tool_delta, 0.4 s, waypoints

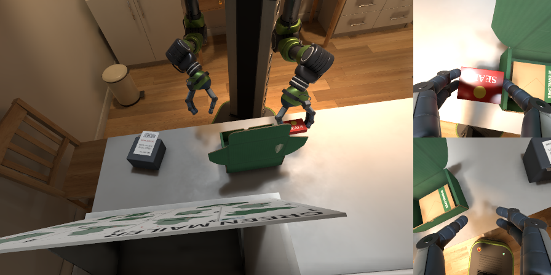R -99 663 570, 0 83 -55, -96 15 23, 50, tips 0 -34 145, 12 33 146, -12 33 146. L 242 683 475, 10 90 -43, -99 3 -16, 70, tips 0 42 145, 12 -45 146, -12 -46 147. Base. Camera 806, -10 83 55, 99 12 0

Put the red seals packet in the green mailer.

R500500500500500500501t500500500i500501500m500501500 L497637511497497503485t500492499i500511499m500504500 B500500500
